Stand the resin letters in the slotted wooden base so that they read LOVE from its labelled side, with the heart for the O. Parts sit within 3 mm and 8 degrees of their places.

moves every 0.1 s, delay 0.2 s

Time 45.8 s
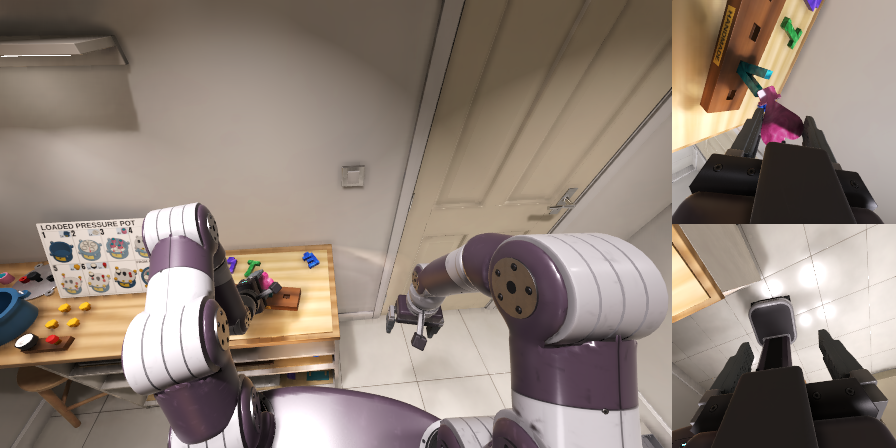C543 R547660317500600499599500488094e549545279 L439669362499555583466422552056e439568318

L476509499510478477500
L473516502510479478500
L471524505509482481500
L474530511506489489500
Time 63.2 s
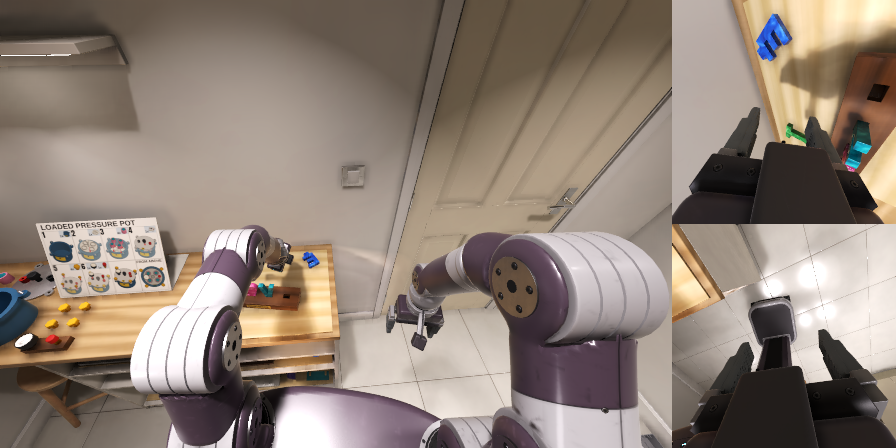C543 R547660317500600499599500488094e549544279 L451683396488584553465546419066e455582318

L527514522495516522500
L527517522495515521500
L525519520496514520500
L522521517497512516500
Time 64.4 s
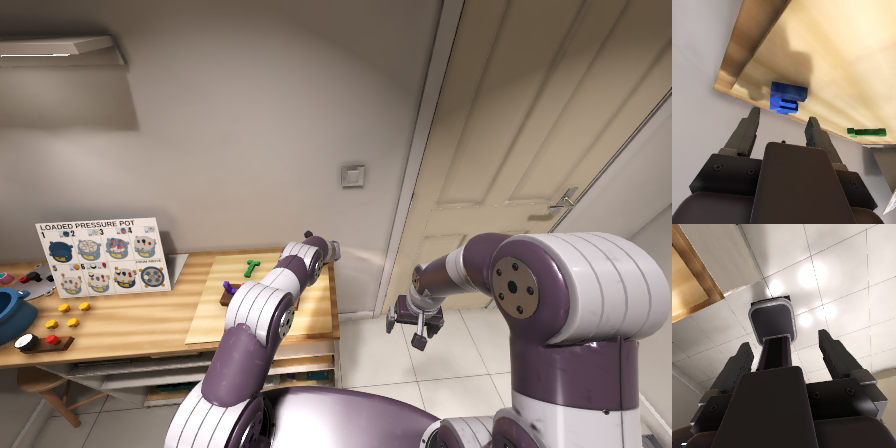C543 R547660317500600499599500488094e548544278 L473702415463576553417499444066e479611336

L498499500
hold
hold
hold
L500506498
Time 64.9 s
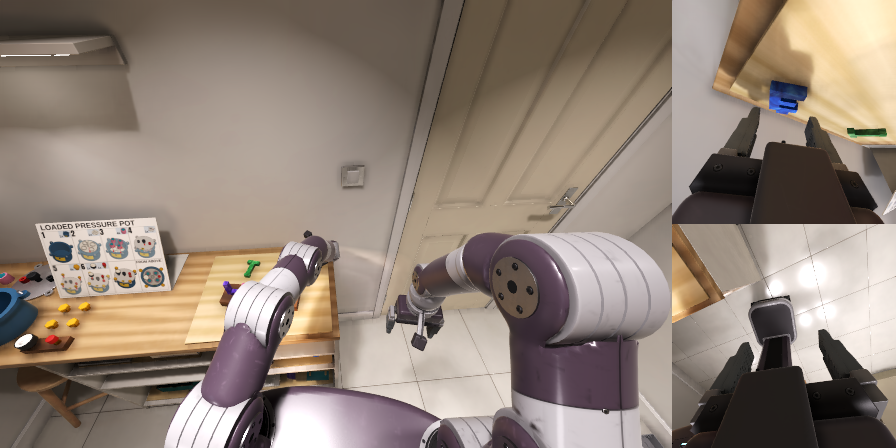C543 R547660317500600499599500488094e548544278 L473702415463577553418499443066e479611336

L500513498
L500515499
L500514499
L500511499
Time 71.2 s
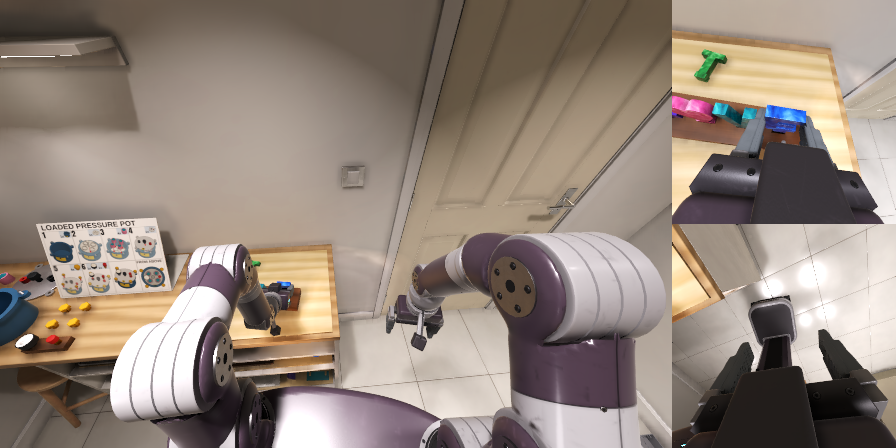C543 R547660317500600499599500488094e549545279 L453690369507564576600499492049e451585312

L500504499
L500504499
L500504499
L500504499
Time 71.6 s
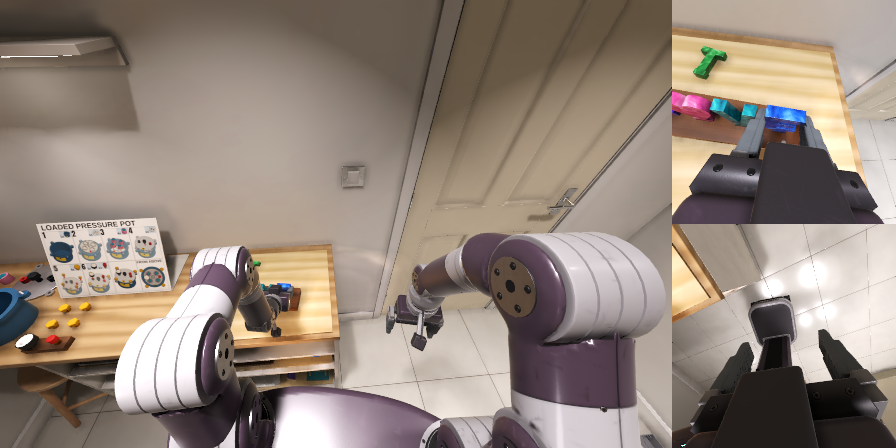C543 R547660317500600499599500488094e549545279 L453692368507564576600499492049e450587313

L500504498
L500504498
L501504499
L500499499
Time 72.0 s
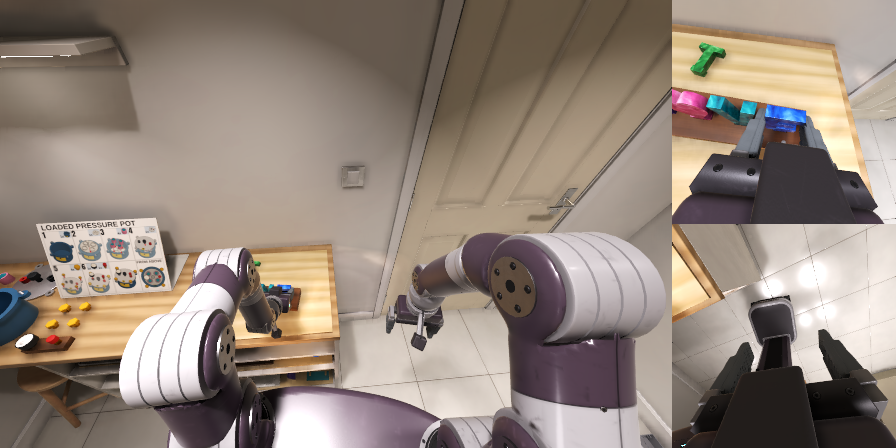C543 R547660317500600499599500488094e549545279 L453695368507564576600499492049e450589313

L500499499
hold
hold
hold
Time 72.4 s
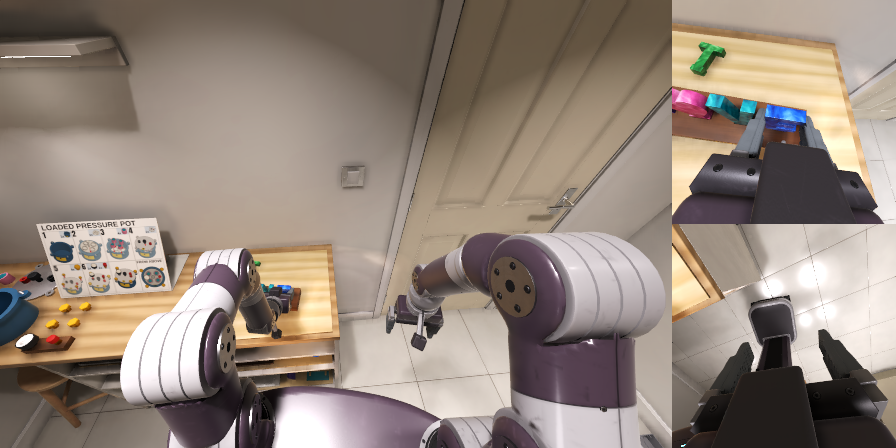C543 R547660317500600499599500488094e549545279 L453695368507564576600499492049e450590314

hold
L500499499500500500510
L501499499500500500504
hold
L500499499
hold
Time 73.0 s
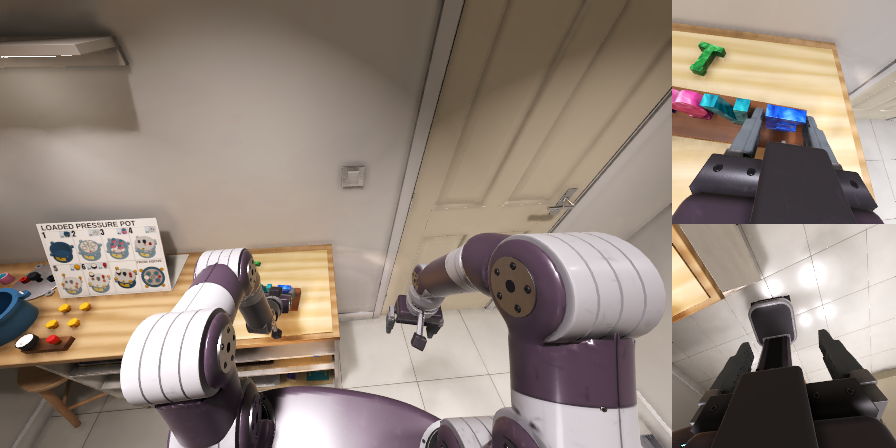C543 R547660317500600499599500488094e549545279 L453695368507564576600499492053e450590314

hold
hold
hold
hold
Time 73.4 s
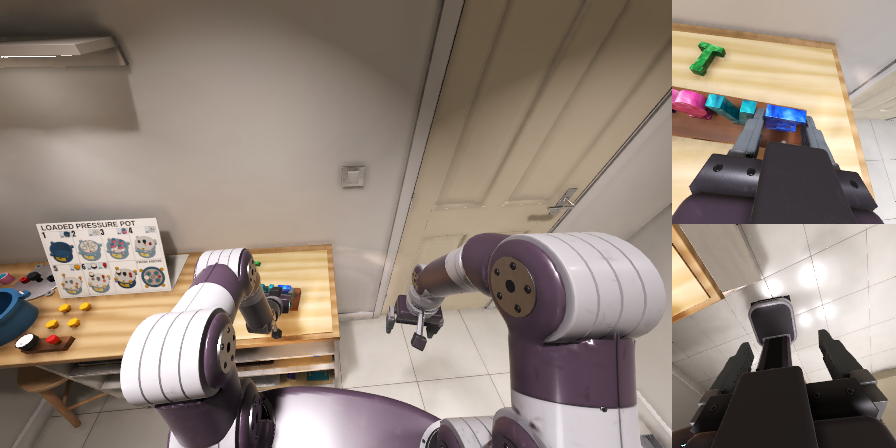C543 R547660317500600499599500488094e549545279 L453695368507564576600499492053e450590314

L500492491
L499484482
L498475476
L498468475
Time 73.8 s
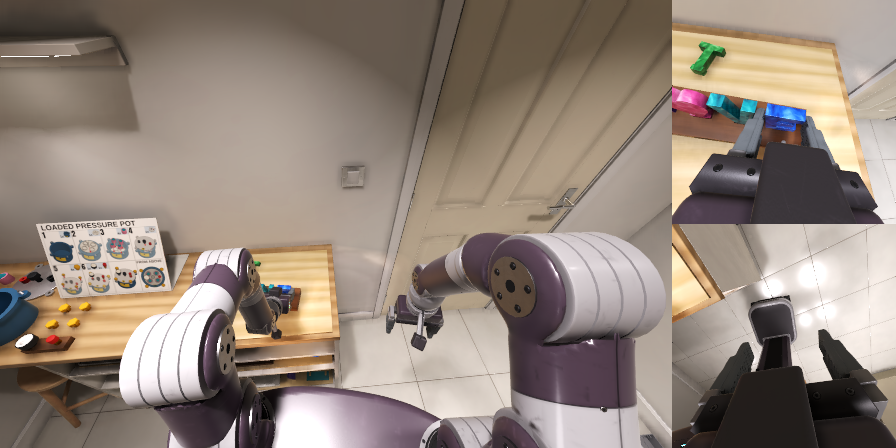C543 R547660317500600499599500488094e549545279 L453694367507564576600499492053e450588312

L498465476
Re500500499 L498465478e499466478
Re500500498 L499471483e499471486
L499479489
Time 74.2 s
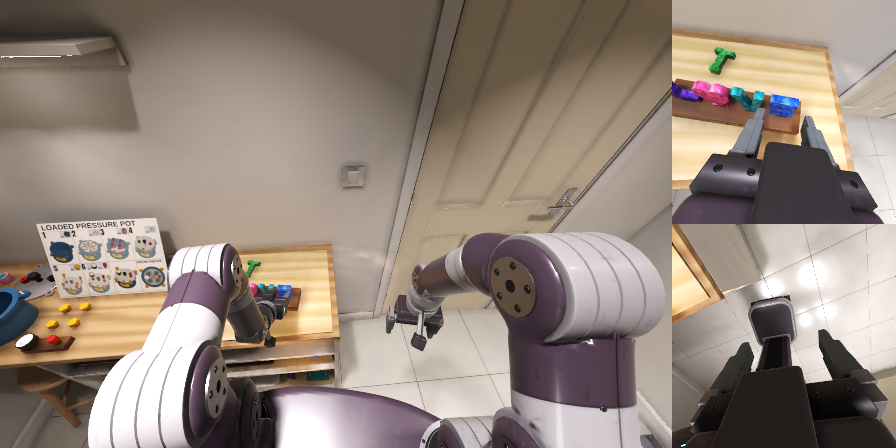C543 R547660317500600499599500488094e549545279 L452681357507564576600499492053e450575304

L499489494
hold
hold
Re500500499 Le499499505
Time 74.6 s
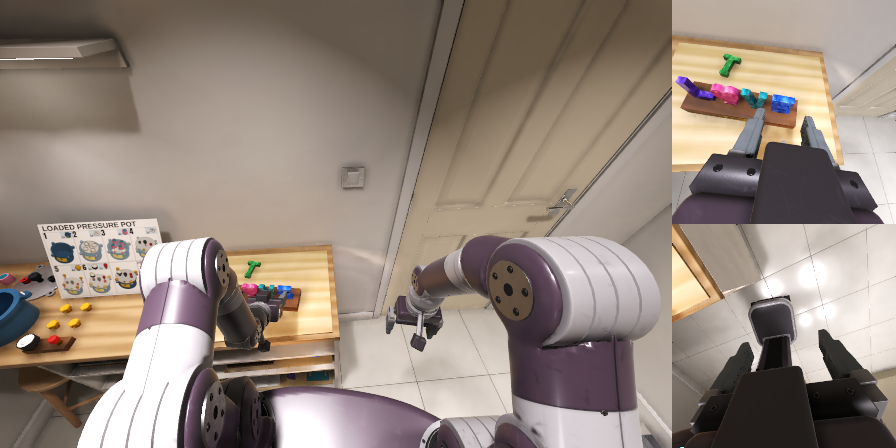C543 R547661317500600499599500488094e549546279 L452673352507564576600499492053e449567299

hold
hold
hold
hold
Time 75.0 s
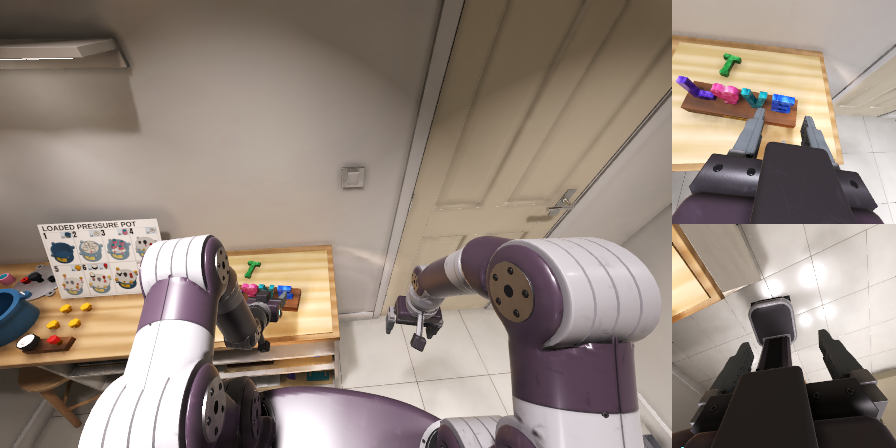C543 R547661317500600499599500488094e549546279 L452673351507564576600499492053e449567300

hold
hold
hold
hold
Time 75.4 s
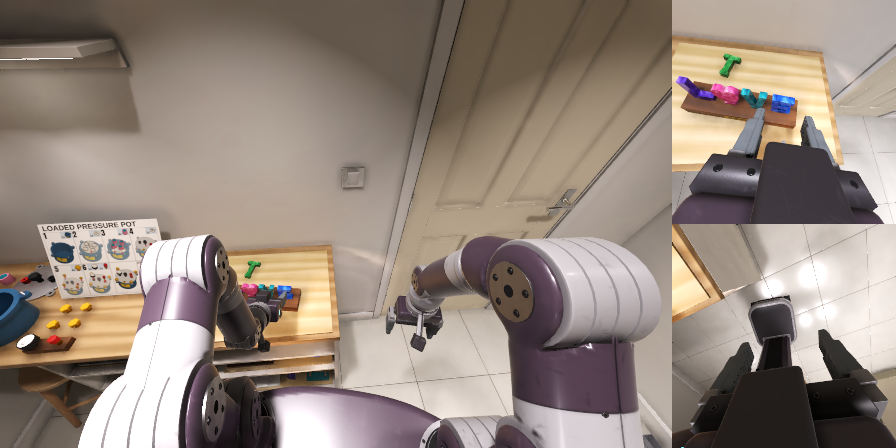C543 R547661317500600499599500488094e549546279 L452673351507564576600499492053e449567300

hold
hold
hold
hold
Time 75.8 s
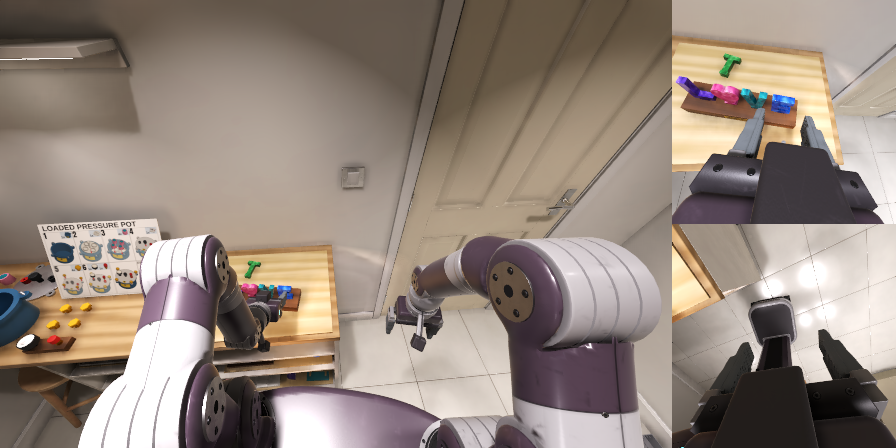C543 R547661317500600499599500488094e549546279 L452673351507564576600499492053e449567300

done
